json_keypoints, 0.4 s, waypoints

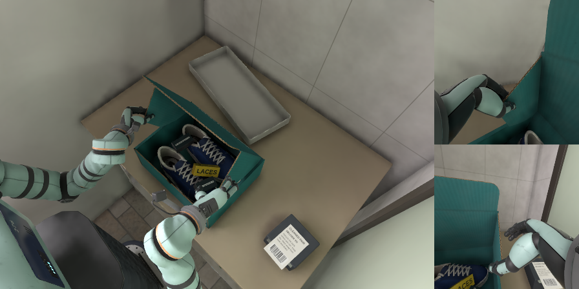R 471 -128 305, 48 53 -70, 86 -46 23, 60, tips 13 3 104, 18 75 105, 3 76 105. L 488 183 252, 84 -8 -54, -10 -100 0, 0, tips 14 -34 103, 17 -44 105, 4 -43 103. Base. Camera 292 -330 990, 33 36 -87, 75 -66 1
{"right": {"points": [413.4, -191.3, 389.3, 436.5, -109.3, 295.8, 504.7, -146.4, 314.3], "thumb": [12.5, 3.1, 104.3], "index": [17.8, 75.4, 105.3], "middle": [3.0, 75.7, 105.2]}, "left": {"points": [387.7, 193.0, 317.4, 487.2, 173.4, 252.5, 489.1, 193.3, 252.5], "thumb": [13.7, -33.5, 103.3], "index": [17.0, -43.8, 104.7], "middle": [3.7, -42.7, 103.2]}, "base": [0.0, 0.0, 0.000]}

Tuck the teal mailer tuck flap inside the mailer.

{"right": {"points": [415.9, -170.0, 442.7, 424.4, -96.4, 340.2, 498.1, -112.3, 365.8], "thumb": [12.6, 3.9, 104.3], "index": [17.8, 75.1, 105.3], "middle": [2.6, 75.7, 105.2]}, "left": {"points": [388.8, 192.0, 316.9, 487.8, 171.8, 251.3, 489.8, 191.7, 251.3], "thumb": [17.7, -62.5, 86.3], "index": [16.2, -23.3, 93.5], "middle": [4.0, -38.0, 100.6]}, "base": [0.1, 0.0, 0.000]}
